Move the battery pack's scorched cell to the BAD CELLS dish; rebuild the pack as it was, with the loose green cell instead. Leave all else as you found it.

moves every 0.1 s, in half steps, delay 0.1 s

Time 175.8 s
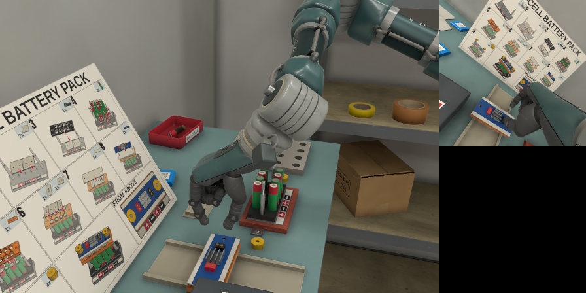C526 R498606394500600500404500529012t515528624i515566626m506543573r490540566l479539560e552531462

R499542496
R502522499
hold
hold
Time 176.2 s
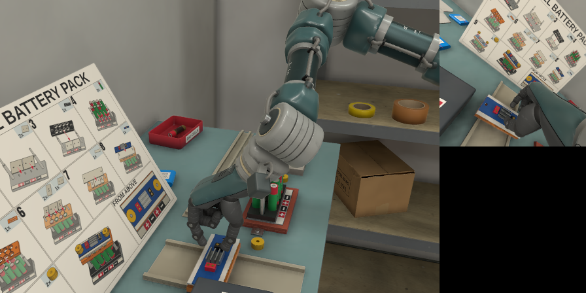C526 R498614393500600500405500530012t515528624i515566626m506544574r490540566l479539560e549536459

hold
Rt500499501i500501500m500500501
Rt499490502i501511502m499501512
Rt499477502i502524502m498510532
Rt500467499i506532499m498537546
Rt501470497i506526496m500557536
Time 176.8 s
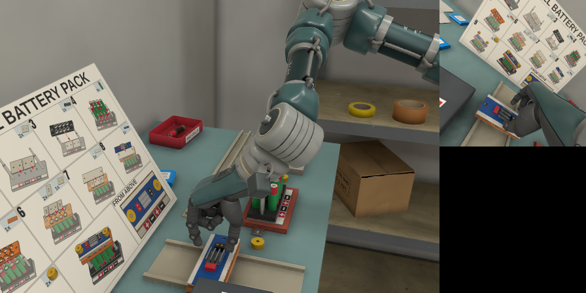C526 R498614393500600500404500530030t514517626i516579628m506544590r490540566l479539560e549536460

Ri506515496m502550516
Rm502528502
hold
R502500496
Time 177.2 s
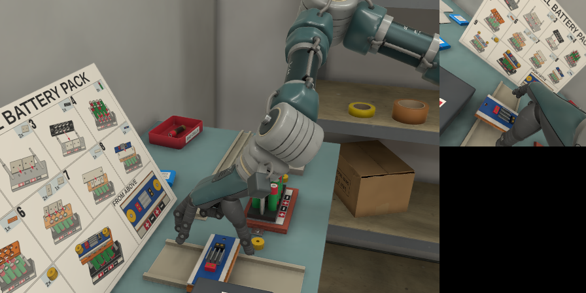C526 R498614393500600500404500530096t515488623i523602625m506605626r490540566l479539560e549536460

Ri501504499
R502502496t500509502i501498500m500497500
R501508497t500514502i501492500m500491500
R502514499t500515501i500490500m500489500
R502516499500498500500i500493499m500489500
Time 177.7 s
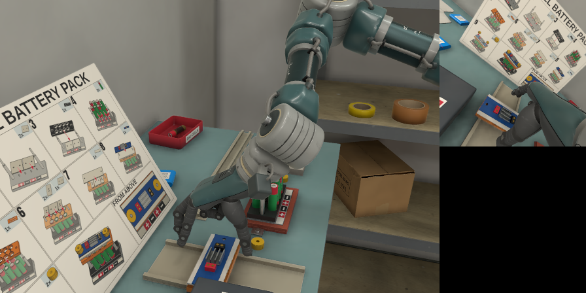C526 R498615393500600500404500530090t516496625i524598627m506602626r490540566l479539560e549536459

R502518496t499502499i500499499m500495500
R501518497t499501500i500497500m500495500
R501520497t500503500i500499500m500499500
R502520499t500508500i500498500m500498500r500500498l500501499
